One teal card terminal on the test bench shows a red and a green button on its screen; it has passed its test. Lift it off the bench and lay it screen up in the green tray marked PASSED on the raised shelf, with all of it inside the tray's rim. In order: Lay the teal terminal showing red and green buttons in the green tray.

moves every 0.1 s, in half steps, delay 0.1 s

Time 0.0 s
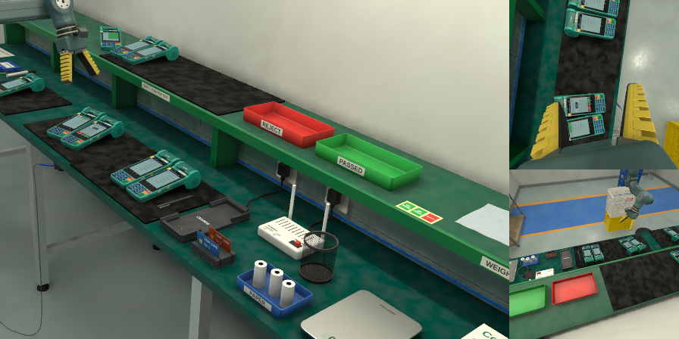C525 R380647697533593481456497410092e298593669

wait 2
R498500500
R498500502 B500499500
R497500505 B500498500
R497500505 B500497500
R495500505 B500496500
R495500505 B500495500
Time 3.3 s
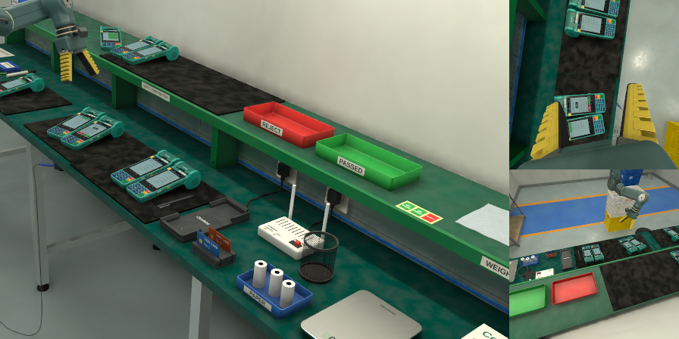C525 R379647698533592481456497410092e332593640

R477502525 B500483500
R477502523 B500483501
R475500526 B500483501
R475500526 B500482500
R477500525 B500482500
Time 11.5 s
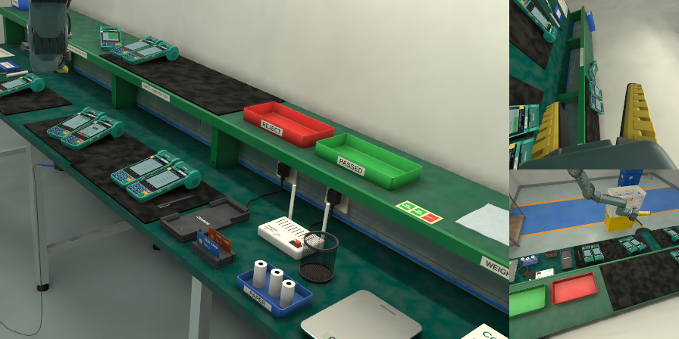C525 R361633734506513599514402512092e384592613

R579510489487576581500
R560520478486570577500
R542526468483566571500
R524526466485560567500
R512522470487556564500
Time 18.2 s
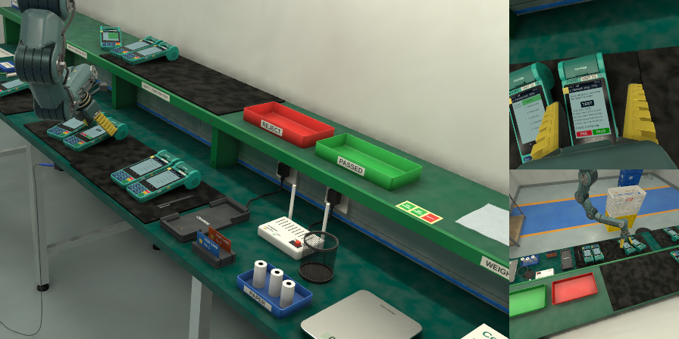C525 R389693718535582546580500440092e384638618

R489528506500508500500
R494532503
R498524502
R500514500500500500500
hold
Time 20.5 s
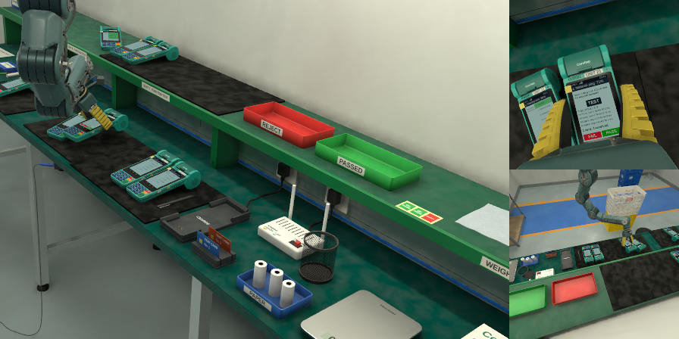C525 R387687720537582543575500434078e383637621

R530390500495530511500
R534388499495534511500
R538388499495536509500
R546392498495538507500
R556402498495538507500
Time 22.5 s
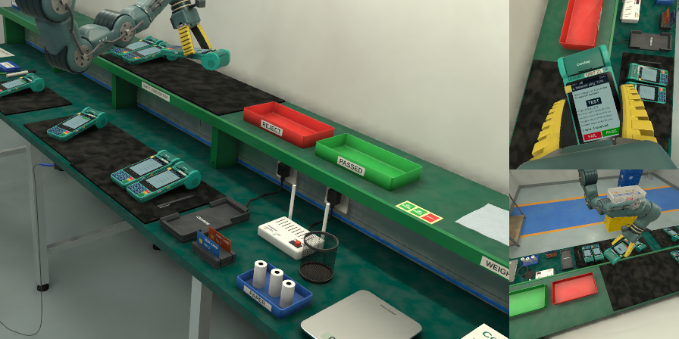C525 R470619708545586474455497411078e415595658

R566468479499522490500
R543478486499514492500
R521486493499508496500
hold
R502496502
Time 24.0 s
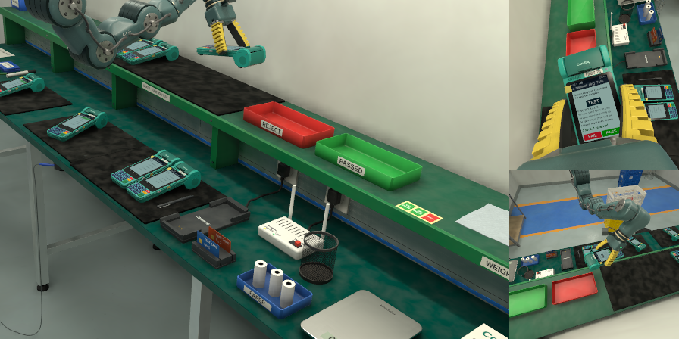C525 R498612689545582465439500421078e438587644

B500436500
B500433500
B500431500
B500430499
B500430499
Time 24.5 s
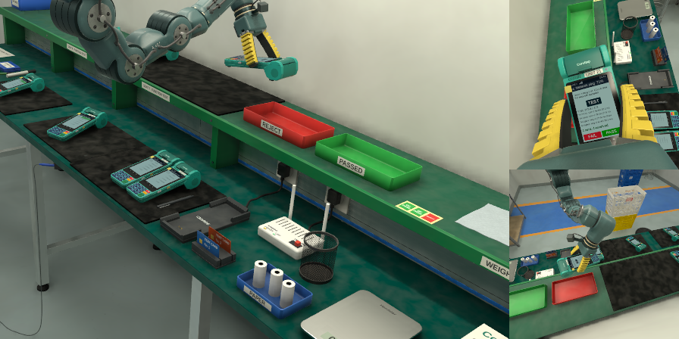C525 R522612663545582465439499421078e463587617

B500433500
B500436500
B499441500
B500447500
B500454500
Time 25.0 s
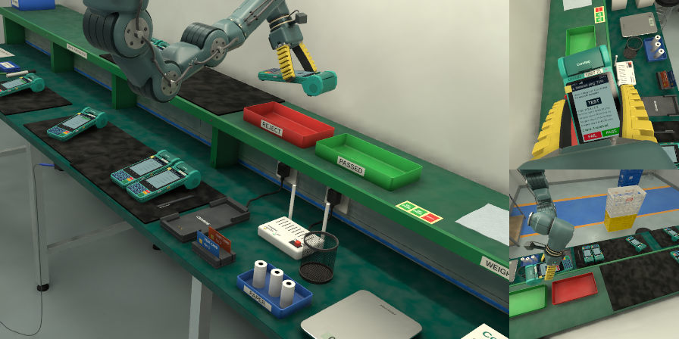C525 R546612637545582465439500421078e485587593

B500462499
B500471499
B500480500
B500490500
hold
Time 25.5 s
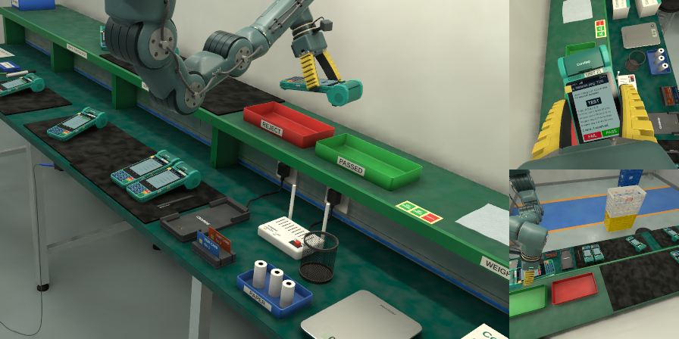C525 R557612625545582465439500421078e495587582

hold
hold
hold
hold
R500502500
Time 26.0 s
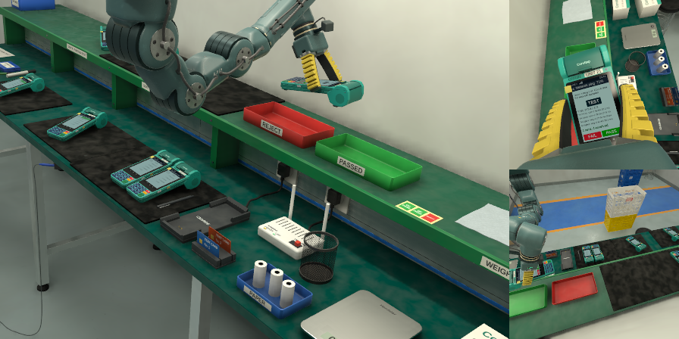C525 R557612625545582465439500421078e494587583

R500514500e500516500
R500530500e500532500
R500544500e500542500
R500548502e498544500
R500544502e500544500
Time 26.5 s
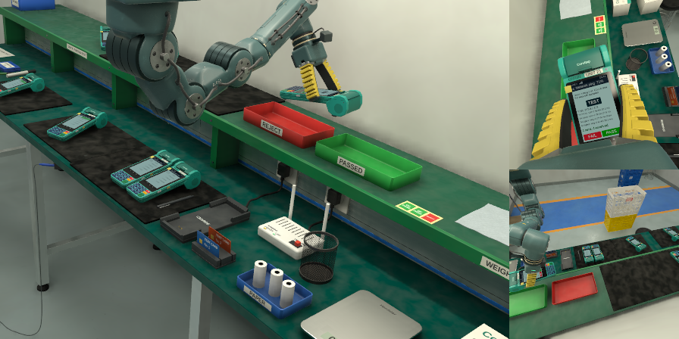C525 R557621625545582464439499421078e494596582

R500542500e500544500
R500540500e500542500
R500538500e500540500
R500536502e500538500
R500534502e500536500
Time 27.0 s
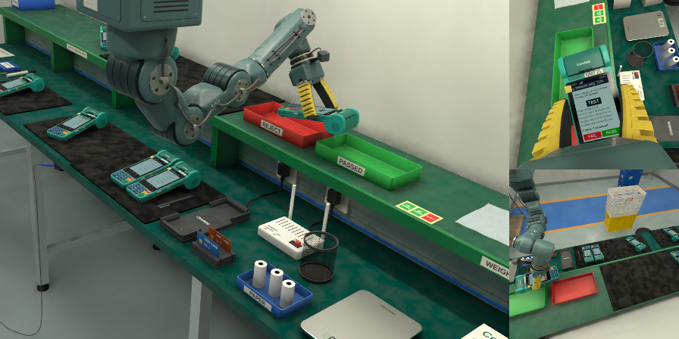C525 R557633625545582465439500421078e494607582

R500534500e500536500
R500524500e500530502
R500510500e500518502
R500498502
hold
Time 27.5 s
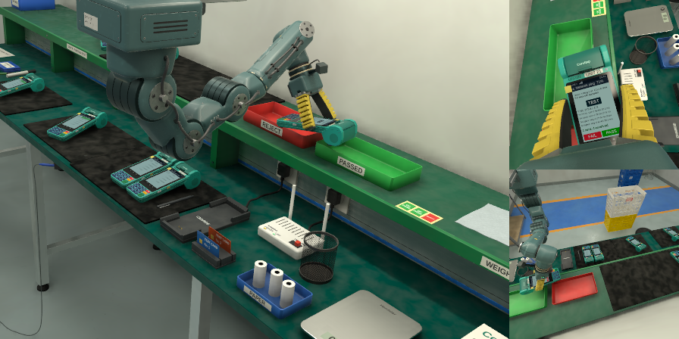C525 R557638625545582465439500421078e495614582

hold
hold
R527498492502504500500
R558496484502508498500
R589492474502510498500
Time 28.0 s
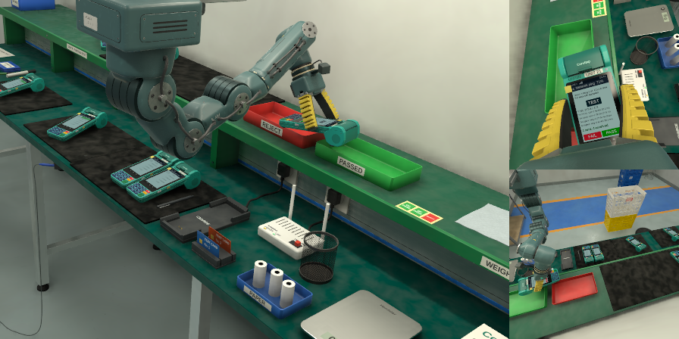C525 R560638623544582464437500422078e496613582

R601492470503512495500
R607492469505512495500
R601496472503512495500
R582514477503510495500
R556534484504506497500
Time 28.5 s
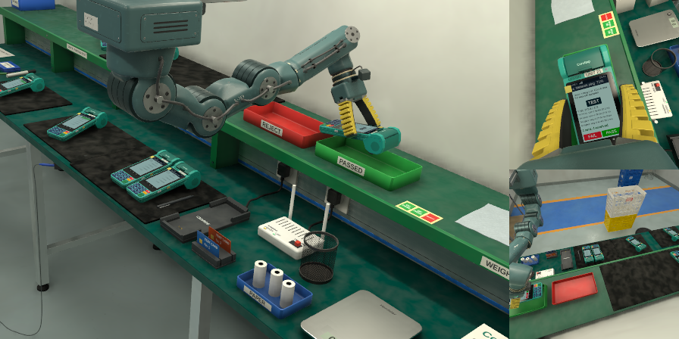C525 R586638615542581460428503430078e511602582

R527548492
R510544501
R502534502
R500520500
hold
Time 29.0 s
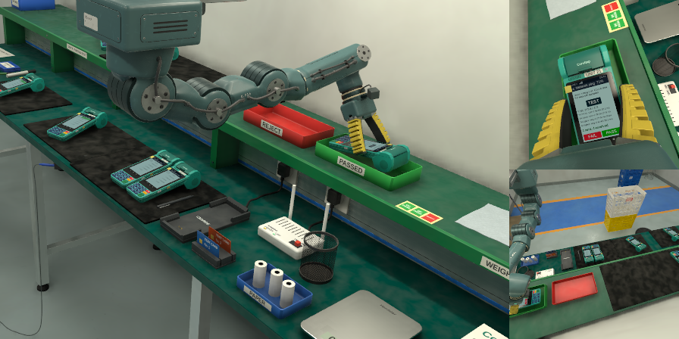C525 R591648614542582461427505431078e515602581

R500500502
hold
hold
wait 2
R502506498498502500500
R501516496
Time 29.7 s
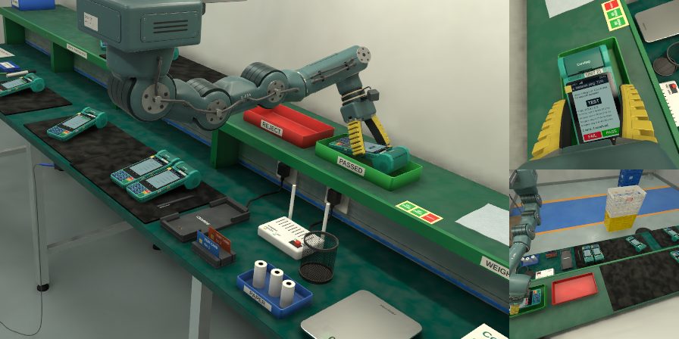C525 R591649614542582461427505431078e516602581

R501520496498502500500
R500516498
R500510500
R500508502
hold
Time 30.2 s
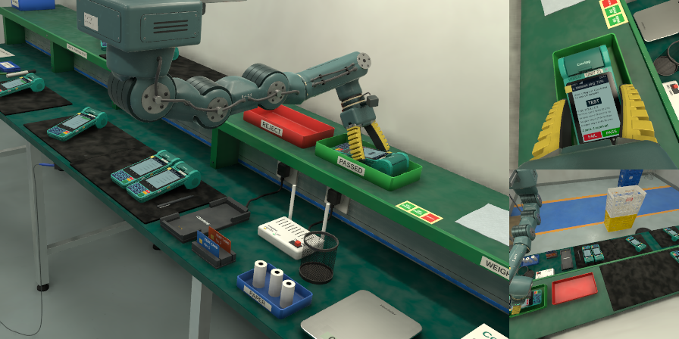C525 R592653613542581459427503432078e516604581

hold
hold
R500510500502502498510
hold
R498498500
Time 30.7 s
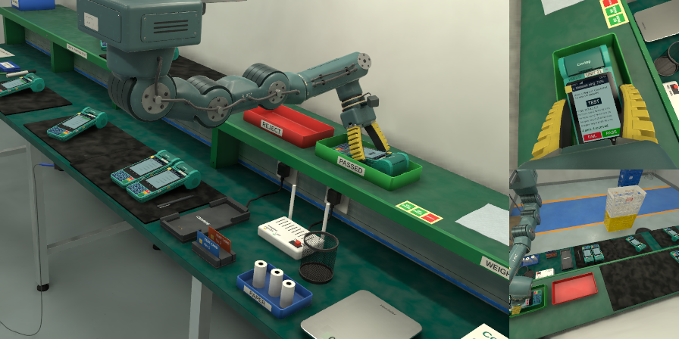C525 R592653613542581459427503432079e516604581

R498476500
R500462500500500500496
R505458503
R502472502
R498492500
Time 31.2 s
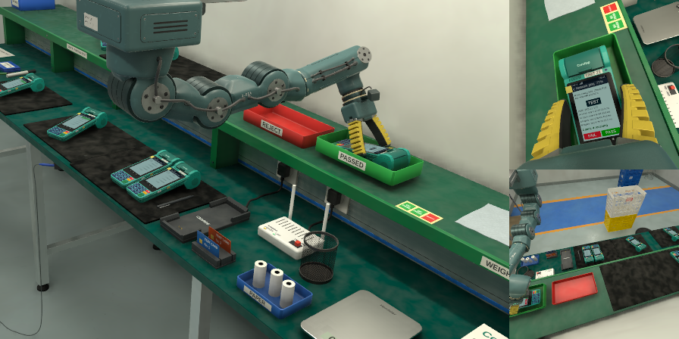C525 R592648613542581459427504432080e516602581

hold
hold
hold
hold
hold
R498478498500500500511
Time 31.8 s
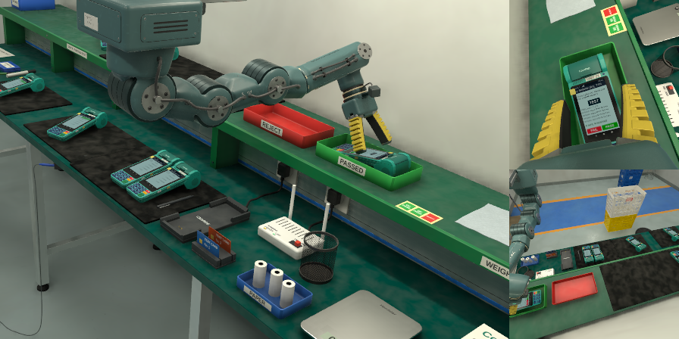C525 R592647613542581459427504432081e516601581

R494456499500496500500
R481454496500488502500
R467468492501482504500
R456474488501476504500
R452470488499472504500
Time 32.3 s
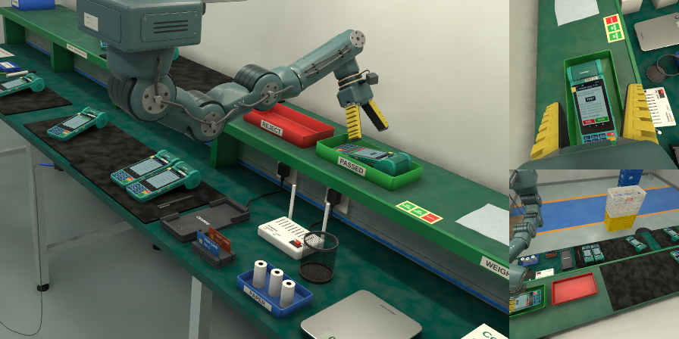C525 R586637612545582465436503423092e510606577

R446468487499468504500
R442466486498466502500
R442466486496466501500
R450470489496470501500
R460476491496476501500
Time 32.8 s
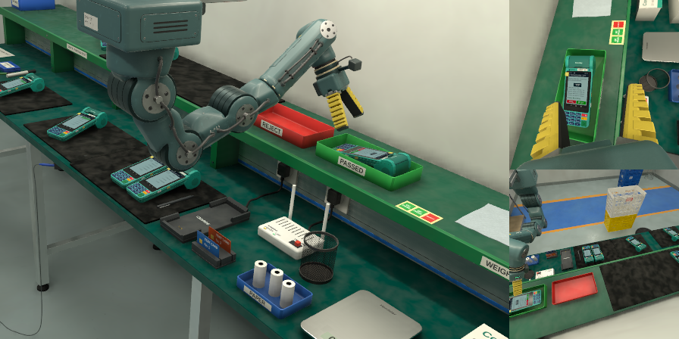C525 R572629609552582478459501409092e500615570

R473484494498484500500
R483490496498492500500
hold
hold
R500500500500500500500
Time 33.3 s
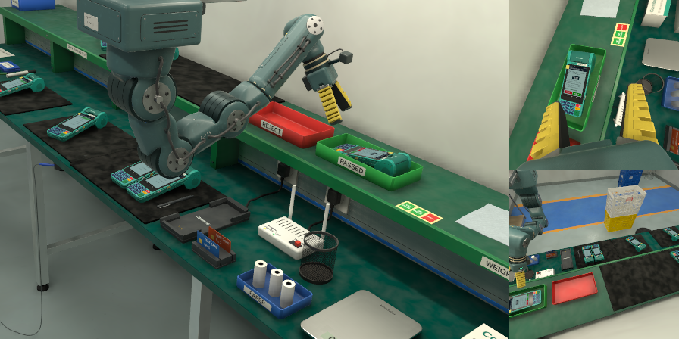C525 R567626607554582482468500405092e495617567

hold
hold
hold
hold
hold
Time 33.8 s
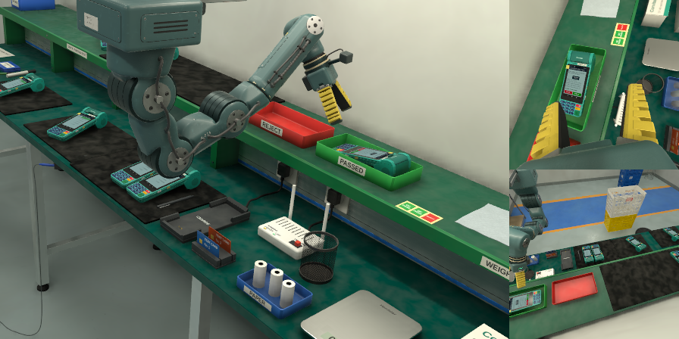C525 R567626607555582482469500405092e495617567

hold
hold
hold
hold
hold
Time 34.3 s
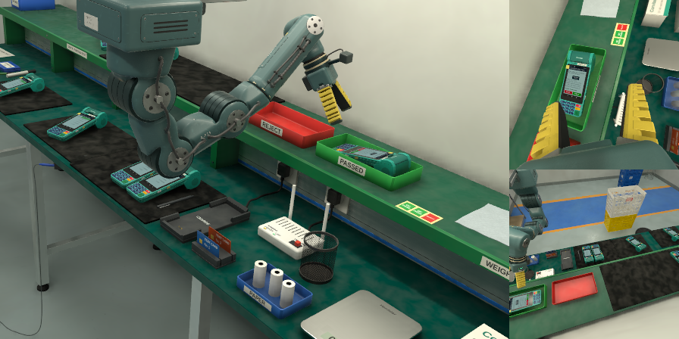C525 R567626607555582482469500405092e495617567

done
